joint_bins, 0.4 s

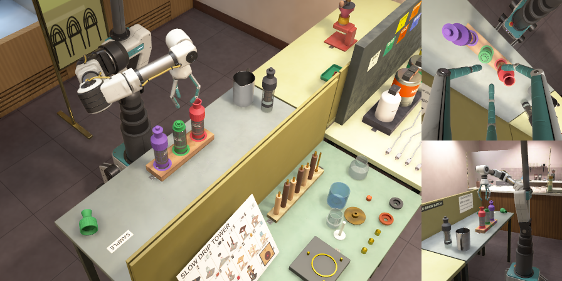R joints 123 33 -89 103 -64 99 151, 428 -43 307, -2 1 -100, -19 98 2, 55, tips 0 -34 200, 29 17 199, -30 17 200. Torso joints 266. Base. Camera 1442 -987 1546, -46 50 -73, 75 67 -1

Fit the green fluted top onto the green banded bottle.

143 177 111 146 128 134 101 80 128 128 128 128 128 128 128 128 128 128 128 128 128
